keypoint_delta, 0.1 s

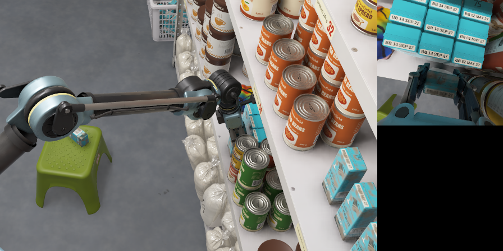R 262 1283 1019, 31 95 4, 13 0 -99, 60. Camera 1943, 6 77 63, 100 -8 0

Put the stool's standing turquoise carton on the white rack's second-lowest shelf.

R500501500498500508500501492
